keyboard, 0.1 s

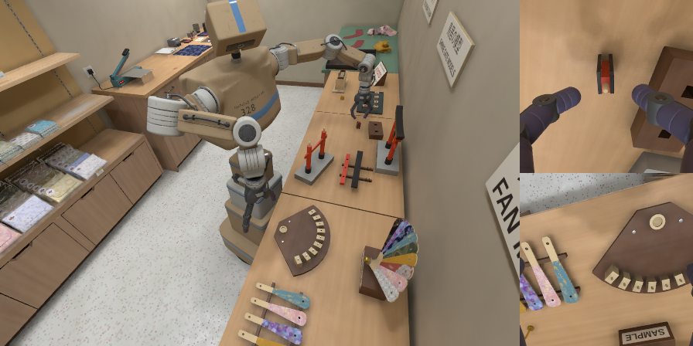R -62 634 468, 0 100 0, 61 0 79, 126, tips 0 -74 146, 0 74 147. L 518 808 1252, 0 99 -14, 100 0 -3, 41, tips 0 29 146, 0 -28 146. Base. Camera 885, -7 70 72, 100 10 0

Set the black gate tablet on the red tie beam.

L> f9 s2 x6 thumb 0 -2 0 index 0 1 0
